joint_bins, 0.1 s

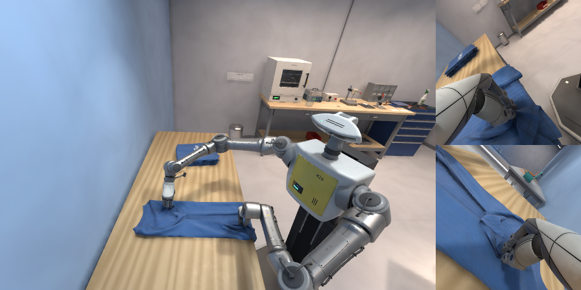R joints 49 63 -55 72 111 -55 -67, 688 -433 34, 8 -3 -100, 38 93 0, 0, tips 17 44 135, 26 57 136, 6 53 136, -11 51 131. L joints 65 20 -90 121 58 -54 4, 334 -146 31, 3 8 -100, 38 92 8, 0, tips 17 -42 135, 26 -53 135, 4 -51 135, -11 -50 131. Torso joints 740. Base. Camera 854 423 963, -41 -76 -50, -90 44 7

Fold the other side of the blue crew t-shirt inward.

130 129 128 131 127 128 132 0 128 128 128 128 128 128 128 128 128 128 128 128 128 128 128 128 128 128 128 0 128 128 128 128 128 128 128 128 128 128 128 128 128 128 128 128
